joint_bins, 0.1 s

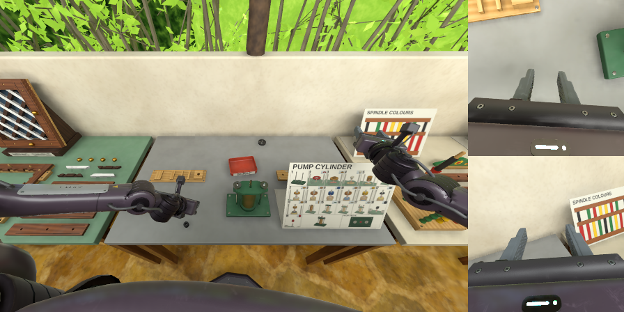R joints 76 87 -96 115 12 -41 -93, 618 -424 356, 96 -24 -17, -24 -97 0, 61. L joints 83 68 -123 127 -28 -42 -64, 413 214 87, 49 -8 -87, -16 -99 0, 36. Torso joints 820. Base. Camera 135 7 710, 67 7 -74, 10 -99 0

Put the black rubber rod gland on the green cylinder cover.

128 128 128 128 128 128 128 142 115 139 129 132 146 125 108 84 128 128 128 128
